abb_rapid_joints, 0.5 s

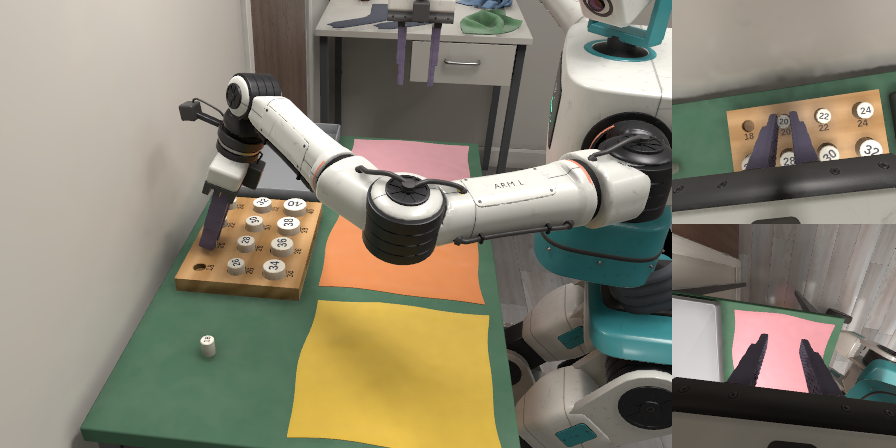R joints 122 53 -99 104 -63 99 -48, 414 -236 998, -1 9 -100, -98 -18 0, 50. L joints 89 38 -78 76 -108 87 46, 639 274 891, 34 6 -94, 17 -98 0, 19. Torso joints 256. Base. Camera 200 1015 1468, 25 -80 -55, -95 -30 0
T_ROB_R: MoveAbsJ [122.1,53.1,-98.5,103.9,-63.3,98.5,-47.7], vmax, fine, tool0;
T_ROB_R: g_MoveTo 50.0;
T_ROB_L: MoveAbsJ [89.0,38.5,-78.3,75.8,-108.1,86.9,46.0], vmax, fine, tool0;
T_ROB_L: g_MoveTo 18.8;
Set_torso [256.1];
Set_base [0.0,0.0,0.0];

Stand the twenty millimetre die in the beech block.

T_ROB_L: g_MoveTo 33.8;
